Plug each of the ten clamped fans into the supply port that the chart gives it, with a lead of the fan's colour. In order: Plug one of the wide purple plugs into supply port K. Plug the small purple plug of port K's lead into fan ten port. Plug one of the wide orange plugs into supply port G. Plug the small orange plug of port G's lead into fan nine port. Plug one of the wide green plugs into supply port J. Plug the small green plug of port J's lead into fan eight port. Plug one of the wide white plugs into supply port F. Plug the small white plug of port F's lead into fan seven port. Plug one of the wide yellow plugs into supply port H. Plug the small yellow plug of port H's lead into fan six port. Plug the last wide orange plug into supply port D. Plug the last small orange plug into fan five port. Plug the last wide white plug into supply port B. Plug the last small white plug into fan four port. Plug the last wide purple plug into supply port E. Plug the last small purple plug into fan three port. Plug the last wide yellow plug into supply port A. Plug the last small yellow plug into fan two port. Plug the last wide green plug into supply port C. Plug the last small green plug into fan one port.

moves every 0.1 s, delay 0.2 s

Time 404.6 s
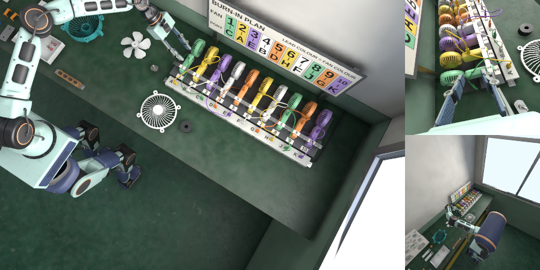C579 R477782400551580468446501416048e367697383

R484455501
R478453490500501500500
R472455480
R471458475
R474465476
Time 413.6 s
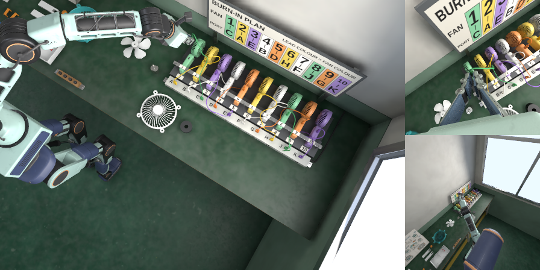C579 R482747395533589533562506422006e375666348

B497512499
hold
hold
hold
hold
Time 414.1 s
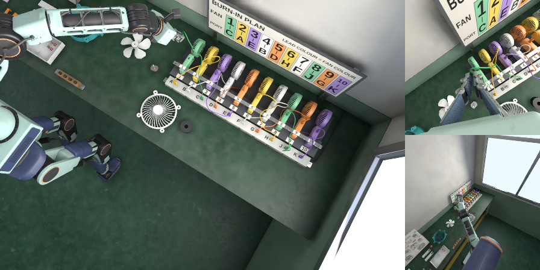C579 R476747397534588532561506421006e370666350

hold
hold
R507512501502492496500
R513526501505484493500
R516539498507479492500
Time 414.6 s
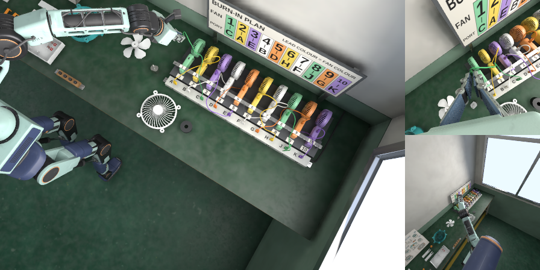C579 R477747397534588533563506422006e372667349

R513545495507478491500
R504543491506485494500
R495539488503494497500
R493533490
R494529493
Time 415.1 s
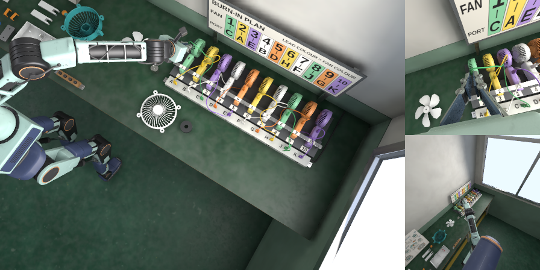C579 R482768394530580552584503446006e383676335

R498523496
R499515498
R500509499
R500506500
hold
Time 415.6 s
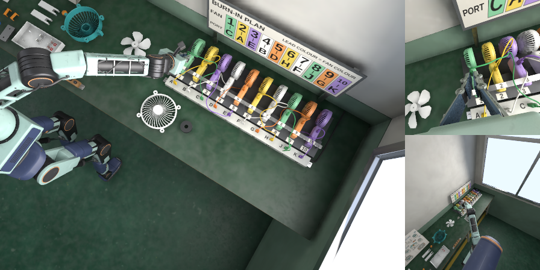C579 R480780391531579552584503446006e386680333

R500502500
hold
hold
hold
hold
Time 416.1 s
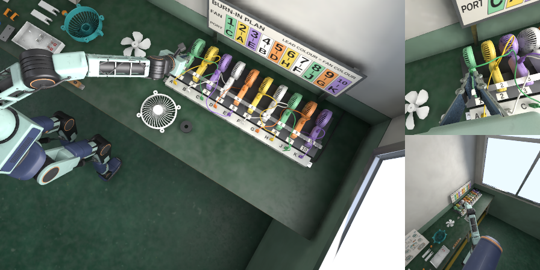C579 R480782391531579552584503446006e386681333

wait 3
R499503501503499498500
R499505501505499496500
R500506500
R500504501501500499500
R500504501
R500504500
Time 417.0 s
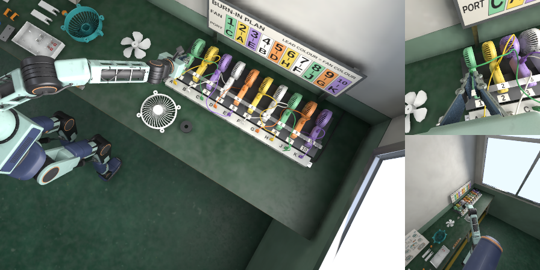C579 R480784392533576556585502447006e387681329

R499507499
R499509499
R499512498
R499514498
R498514498
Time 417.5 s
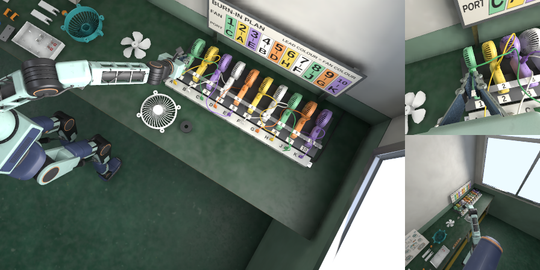C579 R480785392534575557585501447006e388682328

R498512498
R499506499
R500499500
R500498500
hold
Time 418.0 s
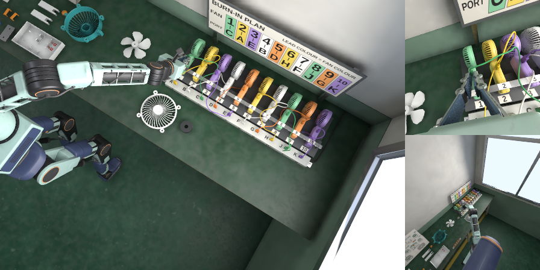C579 R480786392534576556585502447006e388683328

R499498500
hold
R499498500500500500540
R499498500500500500540
R500499500500500500540
hold
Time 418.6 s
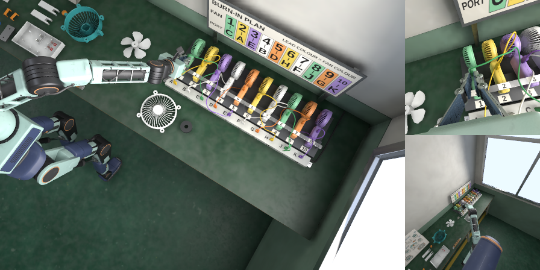C579 R480785392534576556585502447019e387682329

hold
hold
R499497499
R497485495
R494471490e489476497
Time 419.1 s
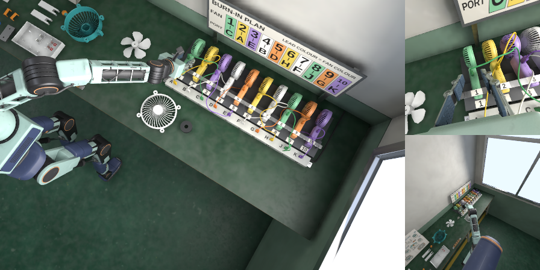C579 R480785392534576556585502447049e387682329

R491462487e485469496
R488457484e481465492
R481455477e475460486
R473454472e470457483
R471458472e469461484
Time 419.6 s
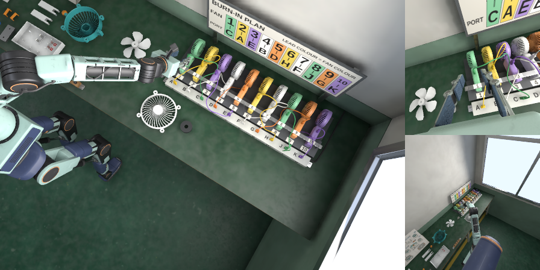C579 R474765384534576556584501446049e378664324

R475466476
R482476482
R488485488
R494493495
R498498498
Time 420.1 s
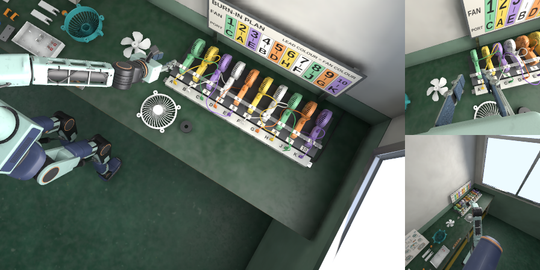C579 R462748373534576556584501446049e365649318

hold
hold
hold
hold
hold
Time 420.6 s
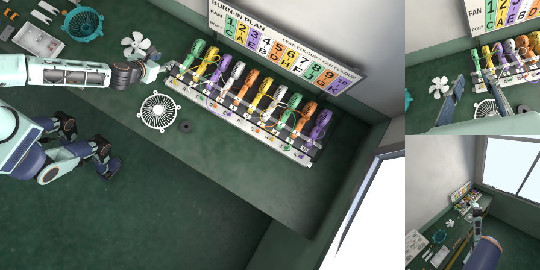C579 R461747372534576556585502447049e364649318

hold
hold
hold
hold
hold
